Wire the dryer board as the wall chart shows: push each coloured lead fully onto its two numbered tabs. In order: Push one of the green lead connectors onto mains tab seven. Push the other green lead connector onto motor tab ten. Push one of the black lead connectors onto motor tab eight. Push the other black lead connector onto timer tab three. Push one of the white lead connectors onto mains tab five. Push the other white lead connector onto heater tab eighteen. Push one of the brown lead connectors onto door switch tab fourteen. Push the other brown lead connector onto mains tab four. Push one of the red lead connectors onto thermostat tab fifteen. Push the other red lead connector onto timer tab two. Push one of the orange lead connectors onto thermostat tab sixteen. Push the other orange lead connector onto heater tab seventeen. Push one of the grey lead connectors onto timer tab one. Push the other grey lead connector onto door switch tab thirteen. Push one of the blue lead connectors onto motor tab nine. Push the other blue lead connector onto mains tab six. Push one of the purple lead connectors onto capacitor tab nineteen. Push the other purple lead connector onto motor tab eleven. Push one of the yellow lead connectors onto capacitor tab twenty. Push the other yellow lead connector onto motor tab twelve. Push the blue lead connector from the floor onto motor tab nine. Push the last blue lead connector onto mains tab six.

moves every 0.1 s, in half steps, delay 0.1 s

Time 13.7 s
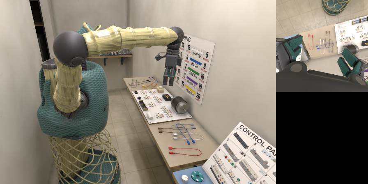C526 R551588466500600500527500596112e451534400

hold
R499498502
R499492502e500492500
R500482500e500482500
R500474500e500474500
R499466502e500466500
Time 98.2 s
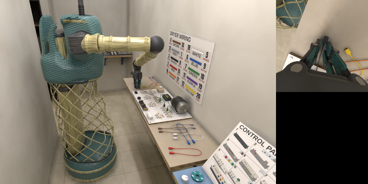C526 R511679643503600495585500553016e538557549

R500504500498500499497
hold
R500504500500500500497
hold
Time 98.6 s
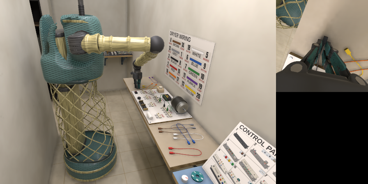C526 R511679643503600495585500553012e538557549

hold
hold
hold
hold
R502494494498500499500
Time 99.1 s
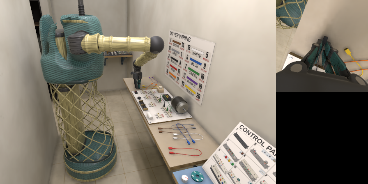C526 R511679643503600495585500553011e538557549

R507480488497502497500
R514454478495506496500
R519432467493510497500
R524408454493514497500
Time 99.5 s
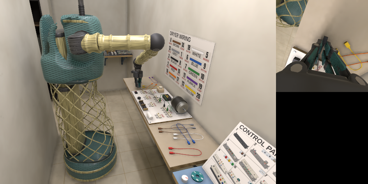C526 R513673640505600493586500551011e538553547

R530392445491518496500e485416444
R532382440489518495500e479412437
R533380438487518494500e474410439
R536378437486518496500
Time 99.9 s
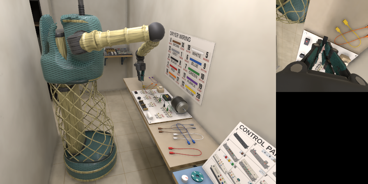C526 R519649628507599486592499540011e535535535

R543380436485518496500
R561394433476516494500
R580414430469512491500
R601438432461506490500
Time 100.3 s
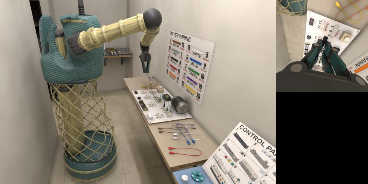C526 R530626613509596472596500528011e527516524

R613464433455502489500e493466541
R605510443453502488500e511498566
R585554454455500487500e525526585
R540598478468500488500
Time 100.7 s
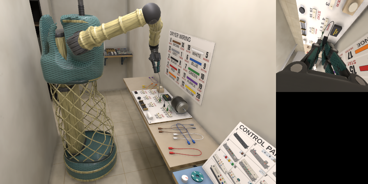C526 R553622599514582444597501526011e526509530

R497626501482500492500
R475634513489498495500
R471628518493498497500
R477610523
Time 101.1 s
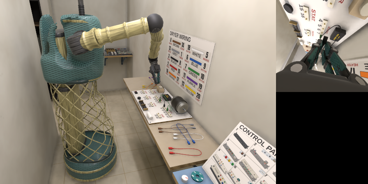C526 R552649599517573433597501526011e533523547

R484584526498498499500e514570543
R489556521
R491534516
R496514509
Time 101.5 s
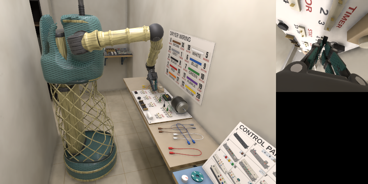C526 R549665604518571432596501527011e536538557

hold
hold
hold
R500504500
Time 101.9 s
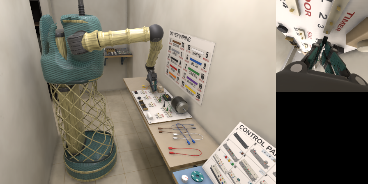C526 R549666605518571432596500527011e537540558

R499510502
R498512504
R498508506
R497504507
